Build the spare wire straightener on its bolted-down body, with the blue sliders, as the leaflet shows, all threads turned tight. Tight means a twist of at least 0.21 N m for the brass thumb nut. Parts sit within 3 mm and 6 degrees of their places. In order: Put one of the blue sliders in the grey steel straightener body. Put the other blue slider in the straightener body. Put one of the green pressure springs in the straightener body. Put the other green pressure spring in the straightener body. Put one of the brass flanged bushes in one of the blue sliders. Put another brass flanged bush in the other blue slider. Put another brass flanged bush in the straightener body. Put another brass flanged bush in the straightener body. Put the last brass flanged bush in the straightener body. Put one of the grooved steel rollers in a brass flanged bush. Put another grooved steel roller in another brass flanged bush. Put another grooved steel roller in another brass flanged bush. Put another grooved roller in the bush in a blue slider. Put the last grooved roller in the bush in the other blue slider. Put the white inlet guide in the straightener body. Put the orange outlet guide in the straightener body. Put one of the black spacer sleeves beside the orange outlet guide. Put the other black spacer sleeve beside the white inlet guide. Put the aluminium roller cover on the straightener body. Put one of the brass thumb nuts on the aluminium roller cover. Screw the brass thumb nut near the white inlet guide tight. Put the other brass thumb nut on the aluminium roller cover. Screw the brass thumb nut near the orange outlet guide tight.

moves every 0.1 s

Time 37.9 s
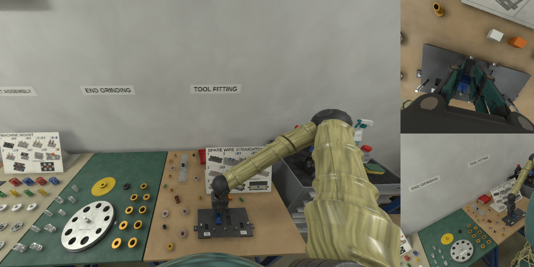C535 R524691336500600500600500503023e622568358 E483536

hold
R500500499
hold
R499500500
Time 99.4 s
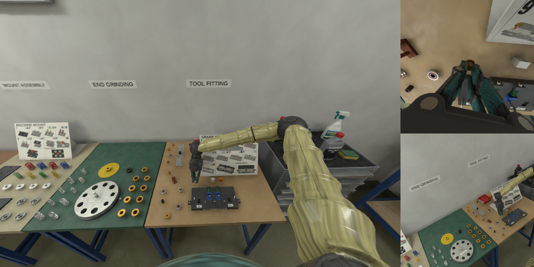C535 R492692387496598479598500481012e599582370 E483536

R525490464500492500500
R528488459499491500500e530492486
R528488458499492500500e532495484
R527490460499492499500e529493485
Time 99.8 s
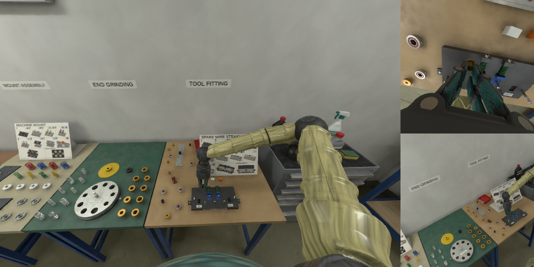C535 R506686368498598479600501495012e613579364 E483536

R523492466499493499500e523496487
R518493473499494499500
R513496481500495500500
R509499486500497500500
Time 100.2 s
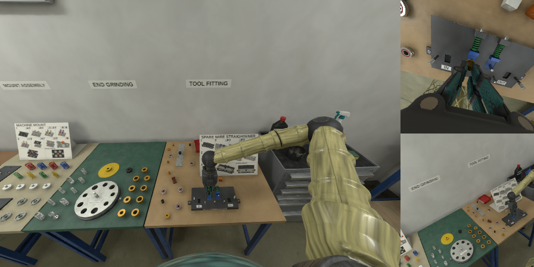C535 R513684357500598479600501503012e621577359 E483536

R505501491
R503504496
R501505499
R499503500
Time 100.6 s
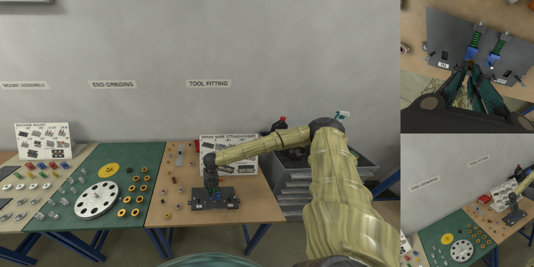C535 R514686356500598479600500504012e622577358 E483536

R499502500
hold
hold
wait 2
R499501500
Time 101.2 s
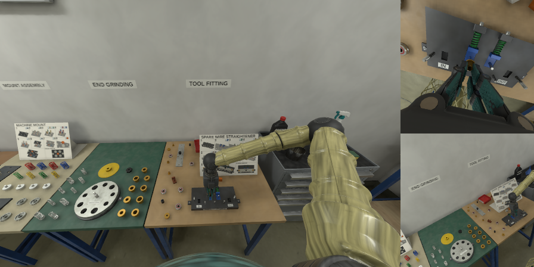C535 R514686356500598479600500503012e622577359 E483536

R499501500499499499500
R499501499
R499503500
R500505500
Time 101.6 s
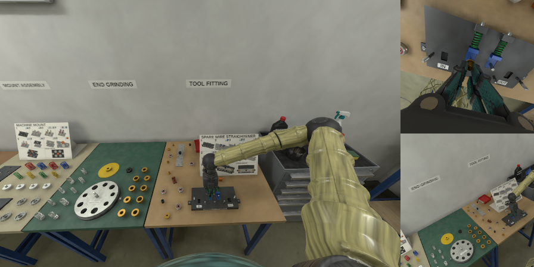C535 R514687356501597478600500504012e621577359 E483536

R500505500
R499505499e501505500
R499505499
R500504500
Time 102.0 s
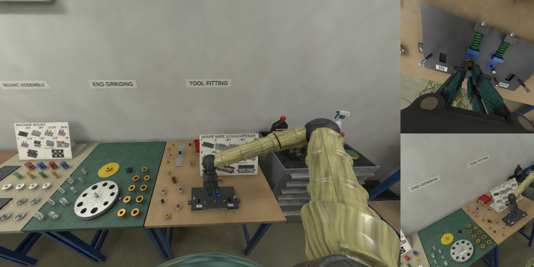C535 R514689356501598478600500504012e621579360 E483536

R500504500
R499505499
R499505499
R500505500
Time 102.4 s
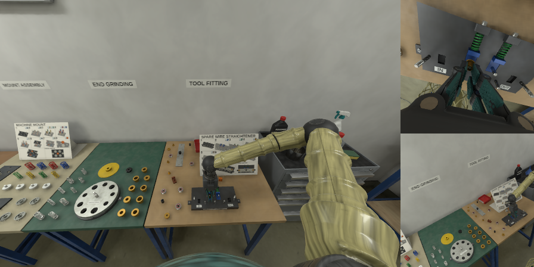C535 R514692356501597478600500504012e620579360 E483536

R500505500
R499505500
R499505500
hold
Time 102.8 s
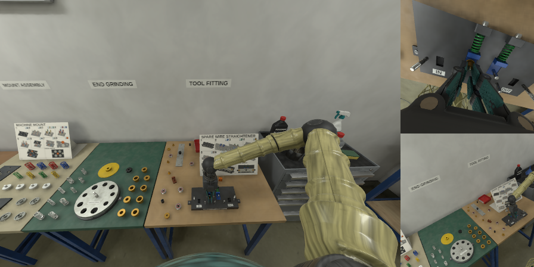C535 R514694356501597478600500504012e619580360 E483536

R500501500
hold
hold
R500500499500500500510
R500500499500500500505
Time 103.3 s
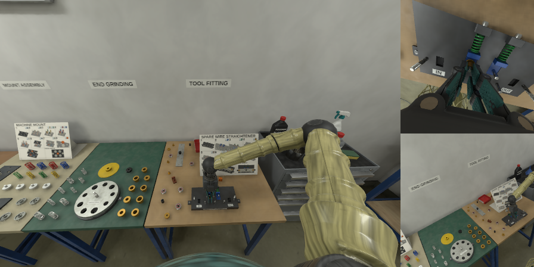C535 R514694356501598478600500504012e619580360 E483536

hold
R499500500
R499498500
R499493500
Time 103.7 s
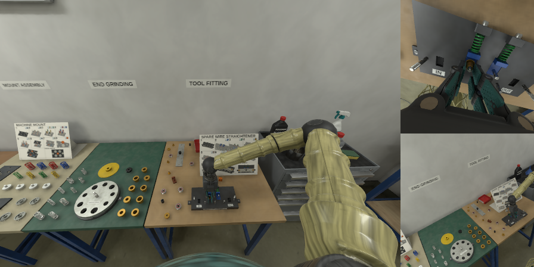C535 R514694356501598478600500504017e619580360 E483536

R499485500e505497497
R499476500
R495474503501500500500
R487478509503500500500
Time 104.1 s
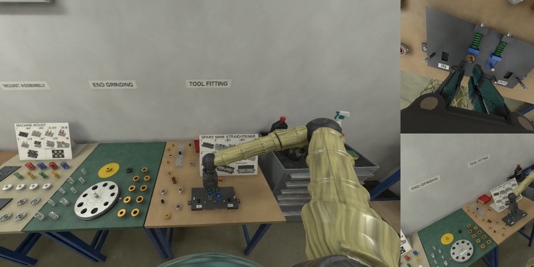C535 R513685357501598479600500504017e621577359 E483536

R478487517506500500500
R469497524508500500500e472497516
R462502528510500500514e465500519
R457503532511500501500e458499520
